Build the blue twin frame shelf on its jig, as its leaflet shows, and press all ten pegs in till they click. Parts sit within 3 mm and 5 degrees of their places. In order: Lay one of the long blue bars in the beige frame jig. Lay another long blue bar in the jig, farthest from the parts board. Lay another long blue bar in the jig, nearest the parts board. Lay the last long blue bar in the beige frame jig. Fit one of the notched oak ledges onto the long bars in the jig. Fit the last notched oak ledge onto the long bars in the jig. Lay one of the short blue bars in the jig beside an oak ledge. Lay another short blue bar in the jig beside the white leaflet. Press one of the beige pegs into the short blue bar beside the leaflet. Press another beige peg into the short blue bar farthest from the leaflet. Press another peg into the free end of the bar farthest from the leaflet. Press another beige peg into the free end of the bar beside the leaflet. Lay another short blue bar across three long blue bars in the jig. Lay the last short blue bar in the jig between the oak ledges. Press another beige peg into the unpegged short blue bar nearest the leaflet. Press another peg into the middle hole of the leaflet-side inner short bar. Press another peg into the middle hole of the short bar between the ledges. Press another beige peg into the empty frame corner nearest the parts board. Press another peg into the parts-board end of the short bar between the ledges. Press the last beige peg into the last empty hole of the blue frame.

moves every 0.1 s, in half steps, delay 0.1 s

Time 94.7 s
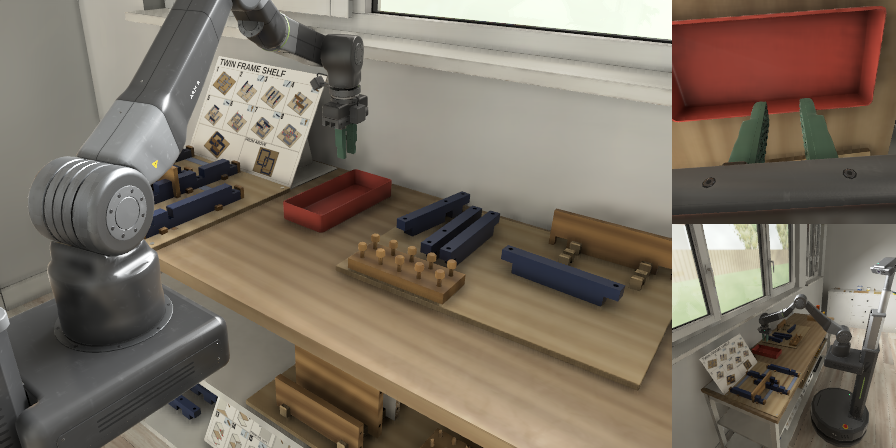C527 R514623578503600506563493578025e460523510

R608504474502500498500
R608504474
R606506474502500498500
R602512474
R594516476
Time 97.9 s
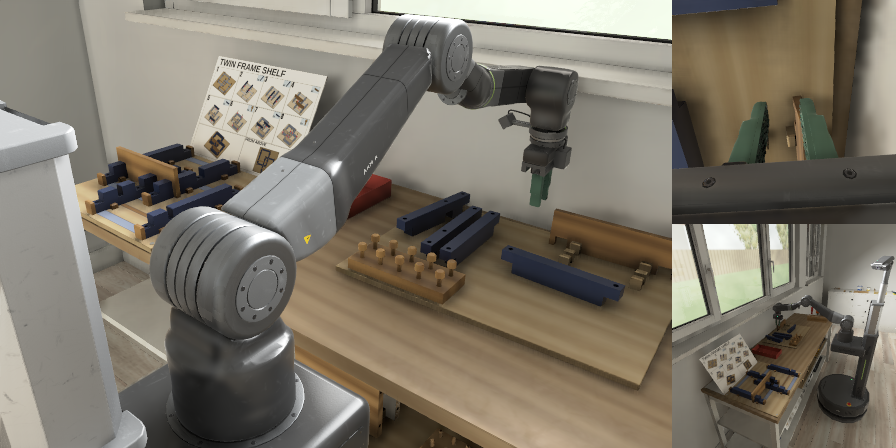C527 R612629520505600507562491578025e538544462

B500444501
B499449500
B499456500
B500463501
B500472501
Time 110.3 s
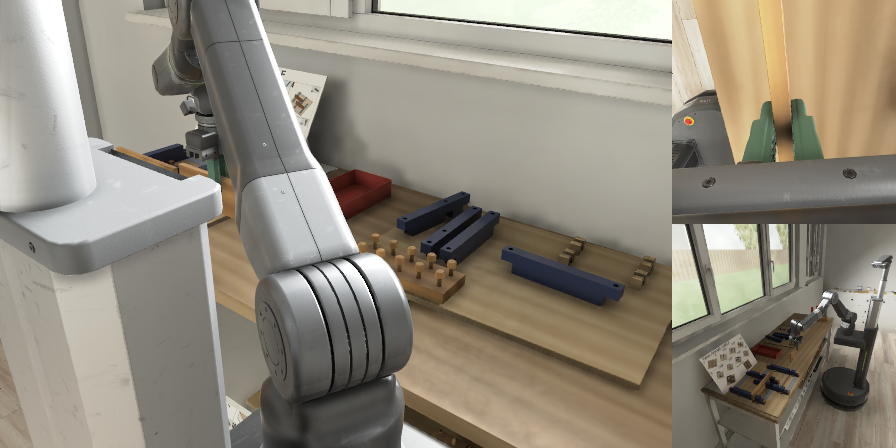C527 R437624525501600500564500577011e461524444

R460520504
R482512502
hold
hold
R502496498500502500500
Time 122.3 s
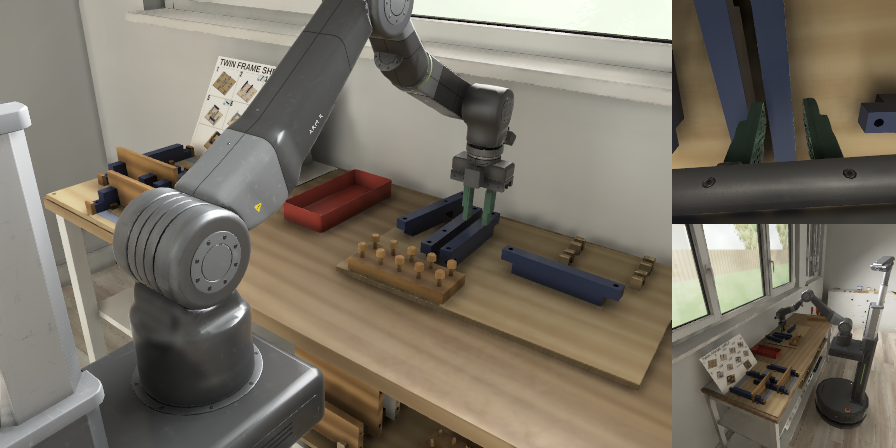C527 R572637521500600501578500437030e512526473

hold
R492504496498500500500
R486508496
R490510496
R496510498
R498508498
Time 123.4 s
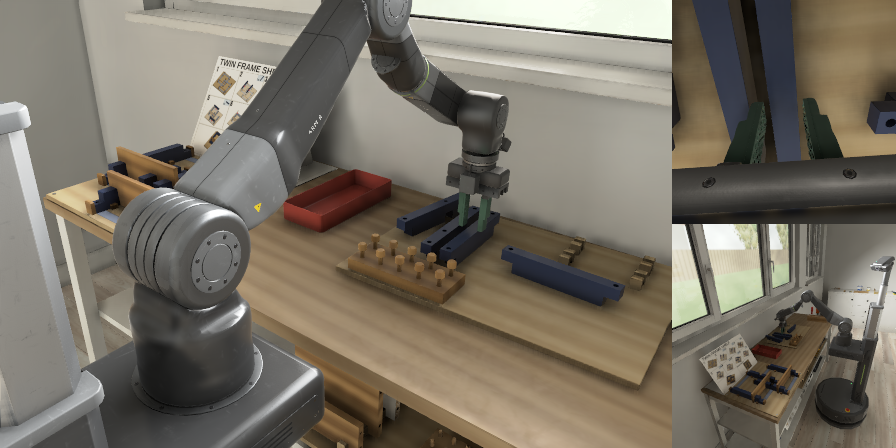C527 R570641521500600500578500438030e511527474

R498516498
R500520498
R500520498
R500520498
R498518500
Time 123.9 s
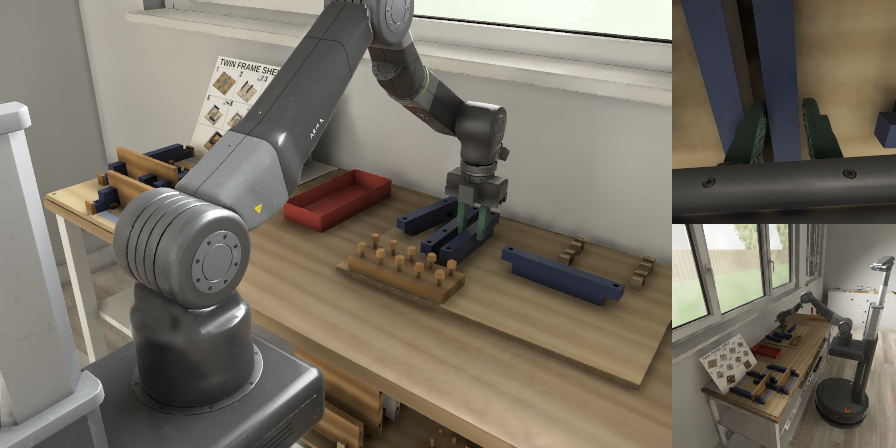C527 R570647521501600500578500438030e513530475

hold
hold
R500498498500500500469
hold
hold
hold
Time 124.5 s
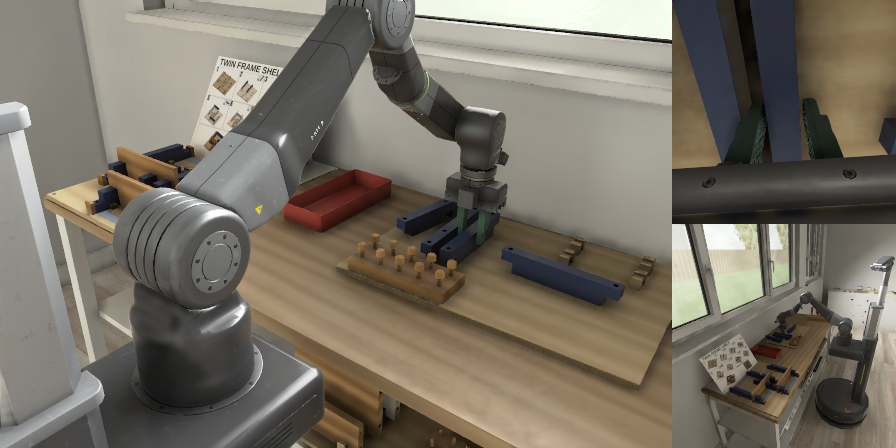C527 R570648521501600500578500438023e513531476

hold
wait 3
R498478498
R496452498
R492428500
R480420502500496500500
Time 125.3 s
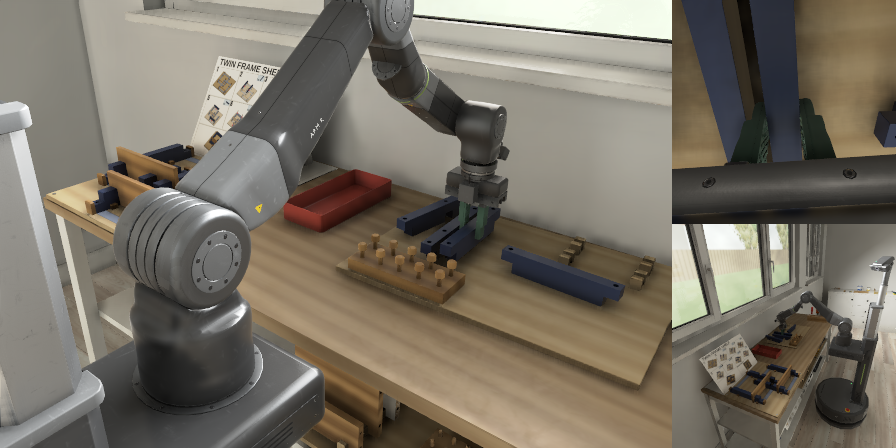C527 R569639521501600500578500438023e511525473

R452428510500488500500
R422442516500482500500
R404460518500478500500
R396476518500476500500
R394488518500476500500
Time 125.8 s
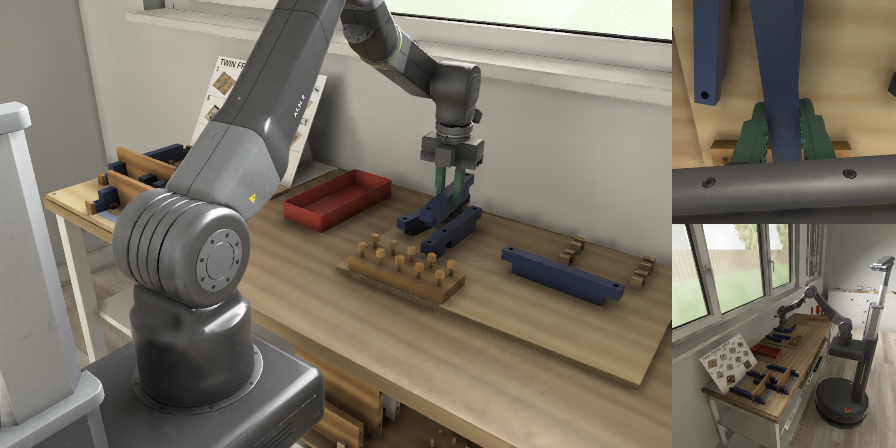C527 R548626525501600501588499452023e496512470

R392492520500474502500
R392494520502474502500
R392496520502476500500
R392494518500476500500
R392494518500474500500
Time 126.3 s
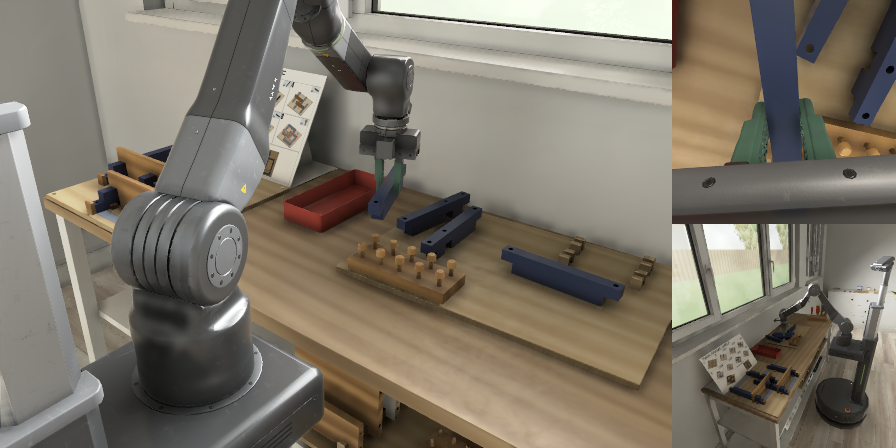C527 R522625530501600501596500472023e479505470

R394496518500474502500
R394496520500474502500
R394496520502476500500
R392496518502476500500
R392496518500474502500
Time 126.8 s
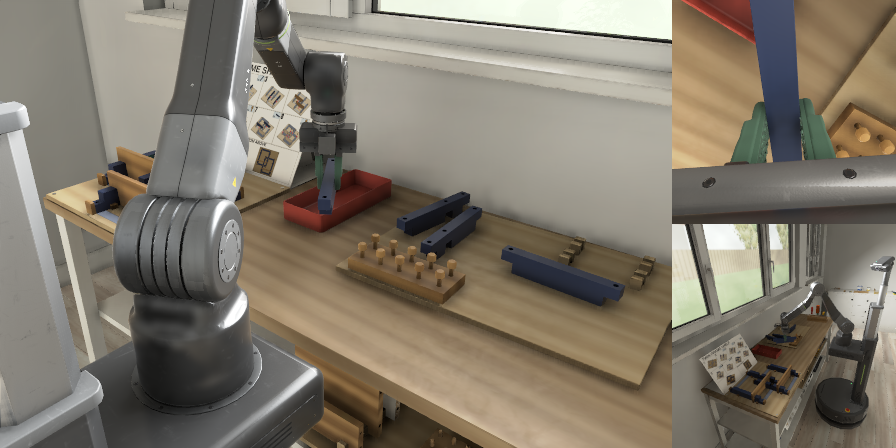C527 R492624535501600502600499496023e464503471

R394496518500474502500
R394496518502476500500
R394496518502476500500
R394496518500474500500
R394496518500474502500
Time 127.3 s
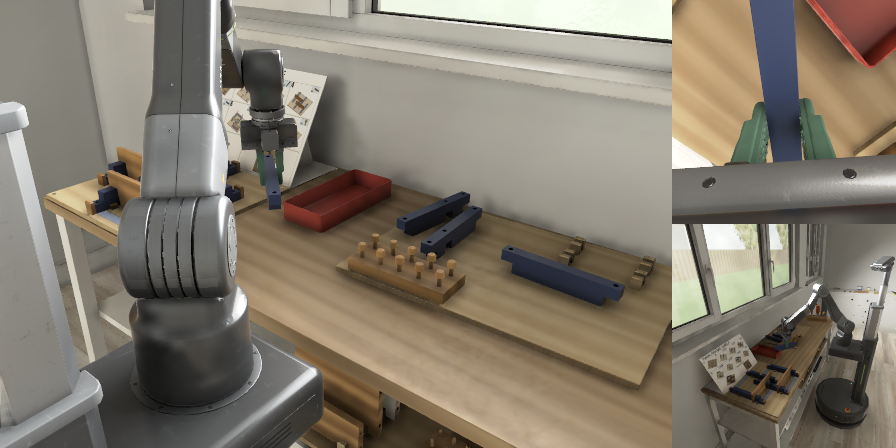C527 R459624541500600502597499523023e449503471

R392496518500476502500
R394494520502476500500
R394494518502474500500
R394496518500474502500
R394496518500474502500
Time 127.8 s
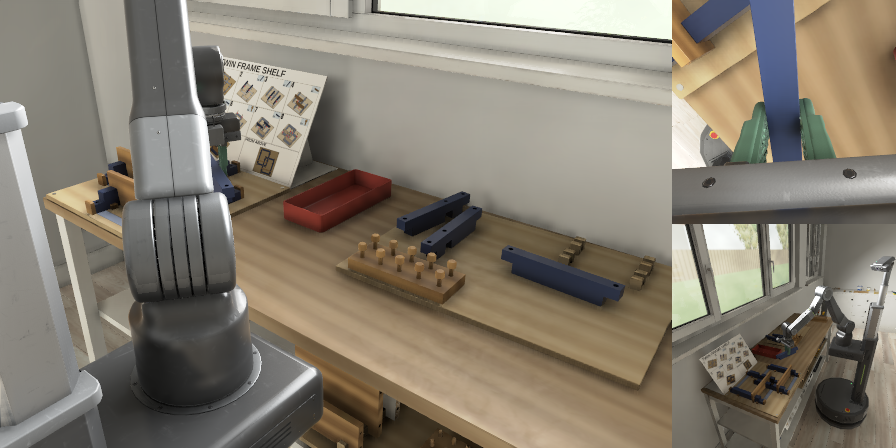C527 R429623546499600502589500546023e434507473

R394496518502474500500
R392498518502476500500
R394500518500476502500
R396506520500476502500
R398514520502476500500
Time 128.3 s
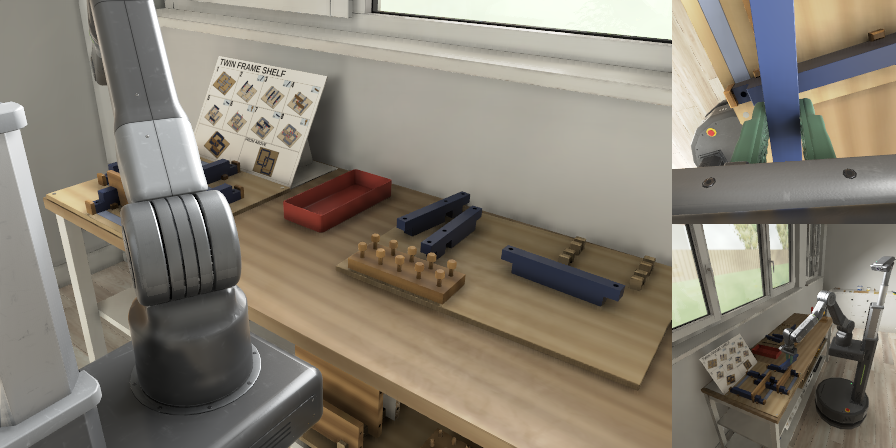C527 R402623551499600502577500564023e420514475

R406528516502478500500
R422538512502480502500
R454542508500488502500
R480536502
R496520500500498500500
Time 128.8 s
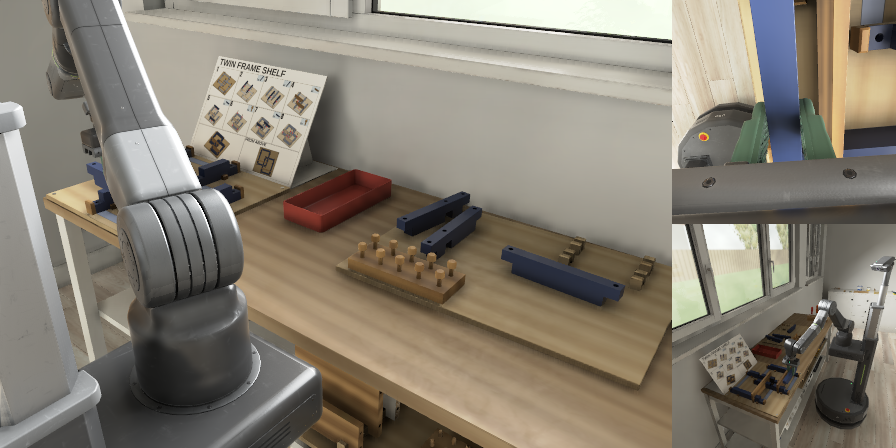C527 R382634555498600502565500576023e409526479

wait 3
R500498498
hold
R502498498
R504498498
hold
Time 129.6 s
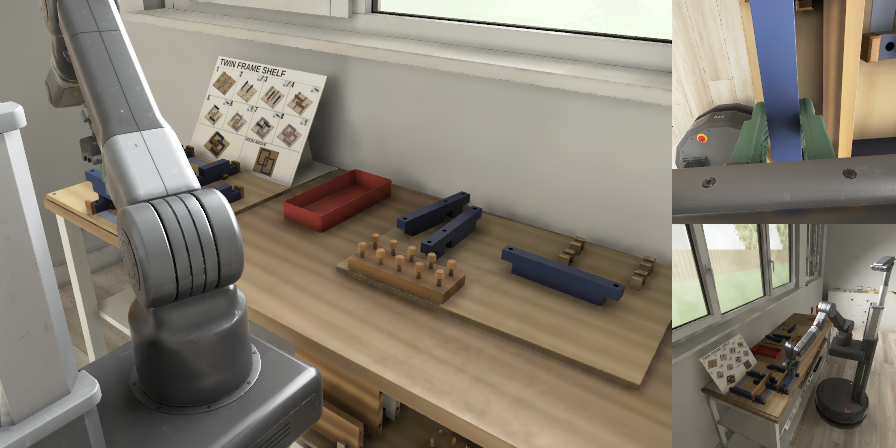C527 R382635555499600502564499576023e409526480

hold
hold
R498496492502500502500
R498496488
R498506492502500504500
R498518498504500506500
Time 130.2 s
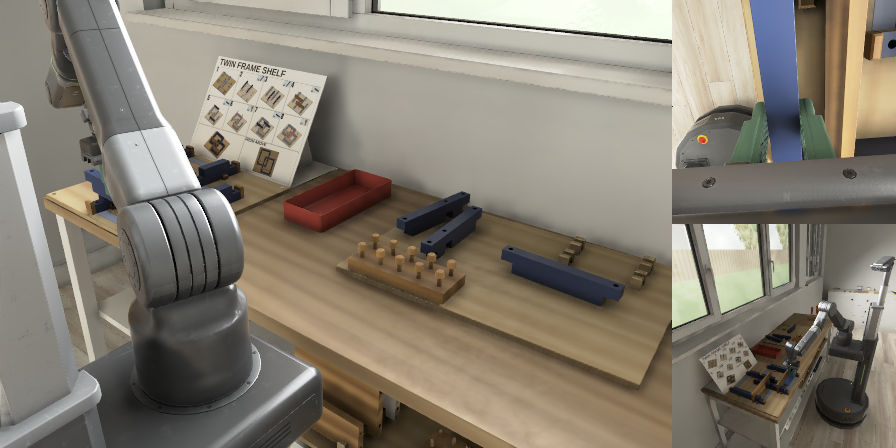C527 R381635554497600503564500576023e409525479

R500524500
R500520498
R502518498
R502514498
R504508496
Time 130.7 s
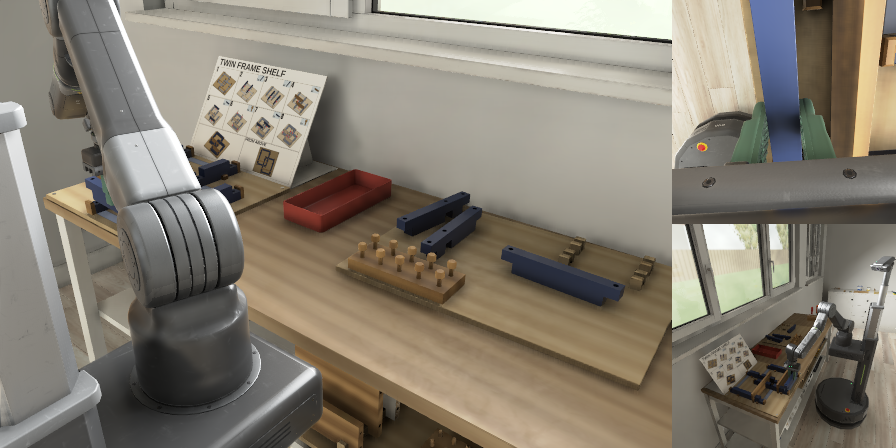C527 R381642554495600504564500576023e408527480

R506504494
R504504496498500498500
R500506498496500496500
R500512500496500494500
R498516500496500494500
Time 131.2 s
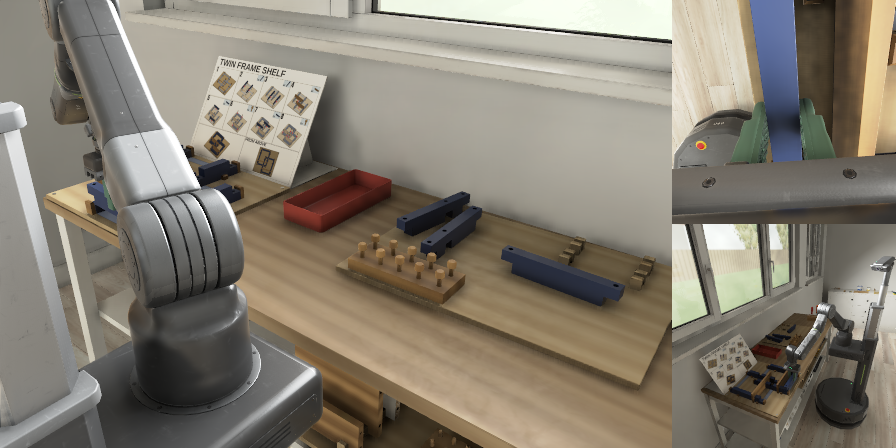C527 R382644553498600502564500576023e407530482

R498516500
R500514500
R500510500
R500504498
hold
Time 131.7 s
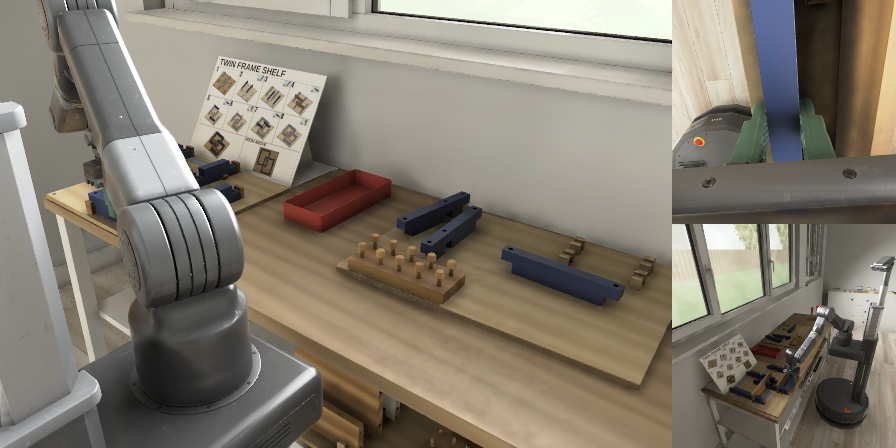C527 R382648554500600501564500576023e406533483

hold
R500502498500500500510
hold
hold
hold
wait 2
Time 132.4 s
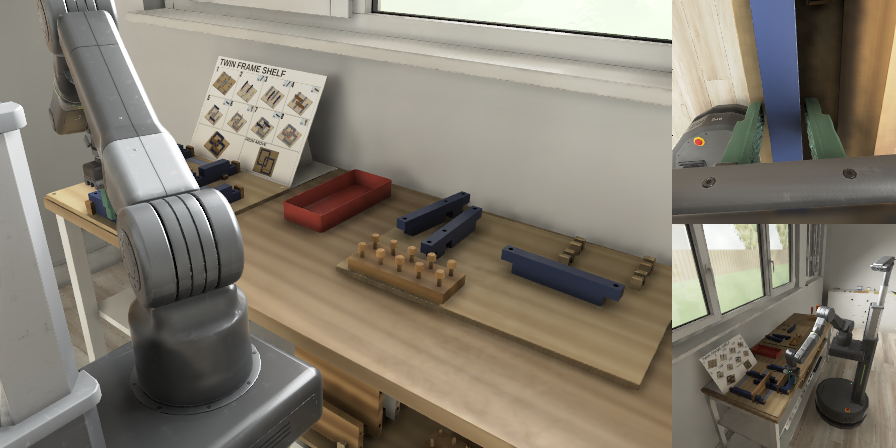C527 R381648554500600501564500576033e406533483

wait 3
R500476498
R502452498
R514428494
R530416488500502500504
R552418482
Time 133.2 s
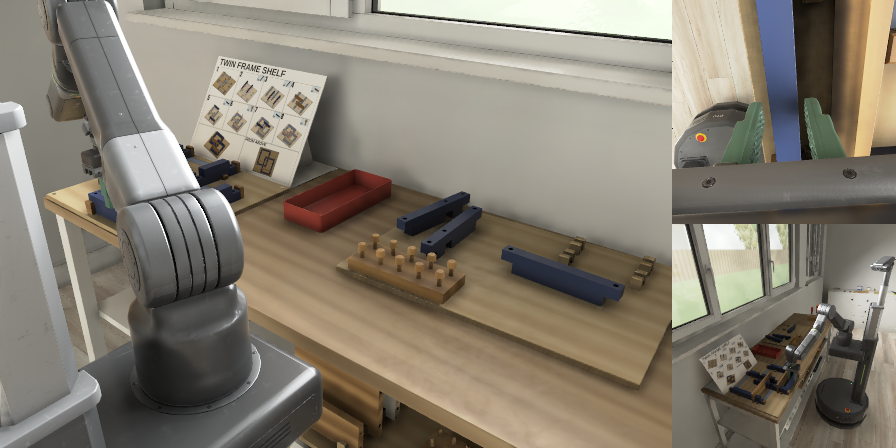C527 R384634553500600501565500576033e410524479

R576434474
R590454470
R598472468
R600486466
R602494464
